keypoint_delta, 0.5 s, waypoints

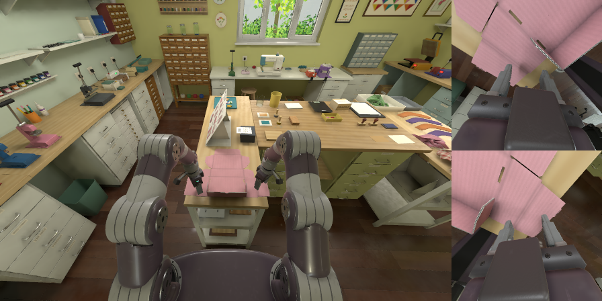R 196 722 472, -8 100 -3, 75 8 65, 60. L -154 716 448, 5 100 -4, 51 -6 -86, 60. Base. Camera 769, 0 70 72, 100 0 0

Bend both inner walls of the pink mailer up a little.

R542517511466493557504503455 L447509524556492558481503451 B500499500
